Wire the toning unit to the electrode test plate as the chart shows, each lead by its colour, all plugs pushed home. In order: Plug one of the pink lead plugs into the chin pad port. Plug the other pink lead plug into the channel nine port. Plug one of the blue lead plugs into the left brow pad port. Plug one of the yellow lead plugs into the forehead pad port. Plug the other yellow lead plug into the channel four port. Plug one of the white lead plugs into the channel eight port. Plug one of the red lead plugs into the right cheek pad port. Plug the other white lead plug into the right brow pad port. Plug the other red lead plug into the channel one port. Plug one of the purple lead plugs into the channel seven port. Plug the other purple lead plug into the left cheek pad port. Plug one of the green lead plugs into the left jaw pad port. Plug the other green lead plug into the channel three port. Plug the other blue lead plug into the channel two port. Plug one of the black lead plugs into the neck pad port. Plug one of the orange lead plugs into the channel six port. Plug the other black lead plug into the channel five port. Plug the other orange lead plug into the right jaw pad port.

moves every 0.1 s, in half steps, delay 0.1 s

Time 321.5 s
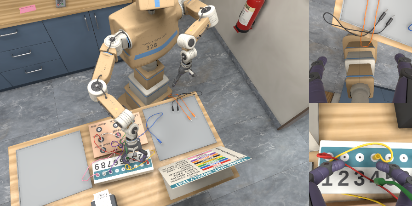C561 R485803321508587451402497479055t500464635i500535635e440731394 L555781446500600500424500436126t500575646i500426647e581699493

R501474497525500505500
R502464496517500503500
R504458495
R501456497
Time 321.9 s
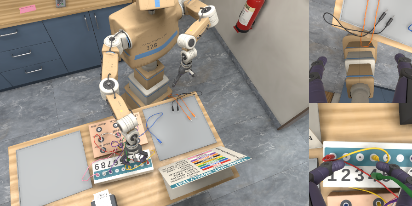C561 R486797320507593464402499478055t500464635i500535635e455726393 L556781446500600500424500436126t500575646i500426647e581699493

R499452498e542474508
R498454501e536470510
R501456504e523474506
R500472507e517488503
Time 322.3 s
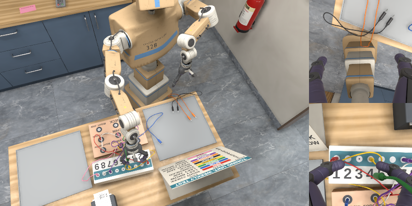C561 R486788318507593464402498478055t500464635i500535635e461720393 L555781446500600500424500436126t500575646i500426647e581700493

Re513500501
hold
hold
hold
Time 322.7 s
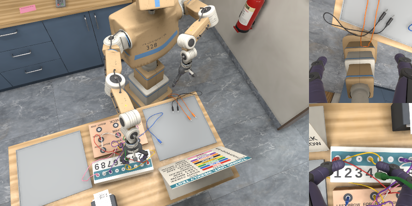C561 R486786318506593464402498479055t500464635i500535635e462718394 L555781446500600500424500436126t500575646i500426647e581699493

hold
hold
hold
hold
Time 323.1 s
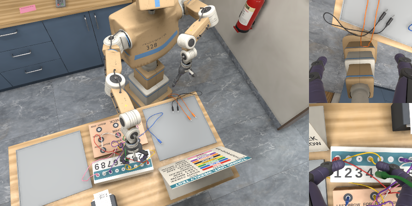C561 R486786318506593464402498478055t500464635i500535635e462718394 L555781446500600500424500436126t500575646i500426647e581699493

hold
hold
hold
hold
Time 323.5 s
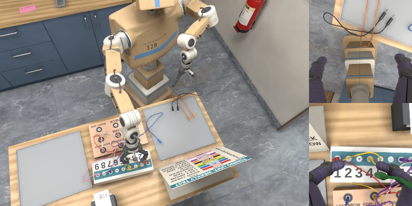C561 R486786318506593464402498478055t500464635i500535635e462718394 L555781446500600500424500436126t500575646i500426647e581699493

hold
hold
hold
hold
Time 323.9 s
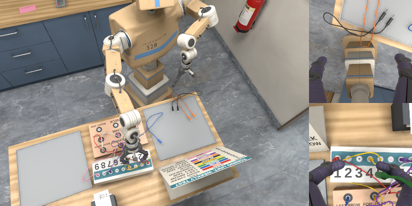C561 R486786318506593464402498479055t500464635i500535635e462718394 L555781446500600500424500436126t500575646i500426647e581699493

hold
hold
hold
hold
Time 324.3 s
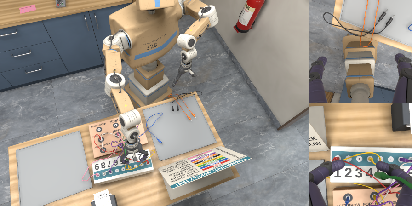C561 R486786318506593464402498479055t500464635i500535635e462718394 L555781446500600500424500436126t500575646i500426647e581699493

hold
hold
hold
hold
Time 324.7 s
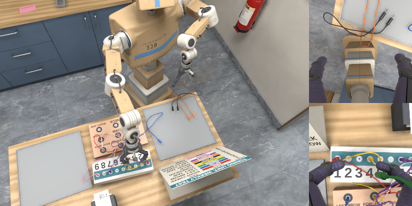C561 R486786318506593464402498479055t500464635i500535635e462718394 L555781446500600500424500436126t500575646i500426647e581699493

hold
hold
hold
hold
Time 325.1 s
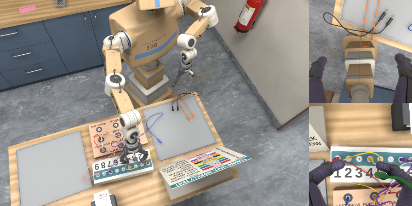C561 R486786318506593464402498479055t500464635i500535635e462718394 L555781446500600500424500436126t500575646i500426647e581699493

hold
hold
hold
hold
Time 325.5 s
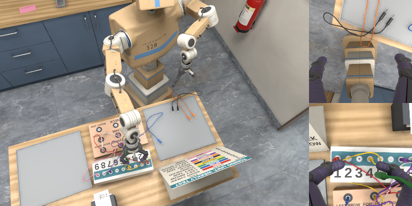C561 R486786318506593464402498479055t500464635i500535635e462718394 L555781446500600500424500436126t500575646i500426647e581699493

hold
hold
R526496514503492498500e536500507
R558498521505484497500e563506511
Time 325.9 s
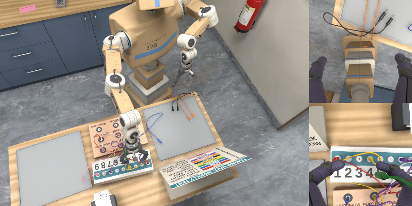C561 R487786318507593464402499478055t500464635i500535635e462718394 L555781446500600500424500436126t500575646i500426647e581699493

R577494528504478499500e573508516
R580496535506476501500e572510521
R580496540507474503500e564508520
R579498545505474504500e554506519
